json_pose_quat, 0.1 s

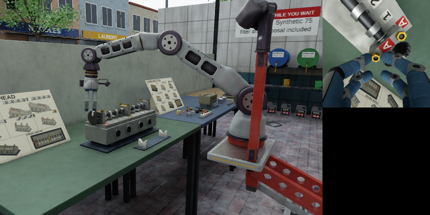R 967 304 198, 4 5 -100, -76 65 0, 14, tips 18 -14 147, 18 16 146, -18 15 147, -18 -15 146. Base. Camera 57 1088 441, 53 -83 -20, -84 -54 2
{"arm": {"position": [0.967, 0.304, 0.198], "rotation": [0.030, -0.417, 0.908, 0.015], "gripper": 0.014, "thumb": [0.018, -0.014, 0.147], "index": [0.018, 0.016, 0.146], "middle": [-0.018, 0.015, 0.147], "ring": [-0.018, -0.015, 0.146]}, "base": [0.000, 0.000, 0.000]}

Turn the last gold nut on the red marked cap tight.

{"arm": {"rotation": [0.030, -0.419, 0.907, 0.015], "gripper": 0.007, "thumb": [0.018, -0.011, 0.147], "index": [0.018, 0.012, 0.146], "middle": [-0.018, 0.011, 0.147], "ring": [-0.018, -0.011, 0.146]}}
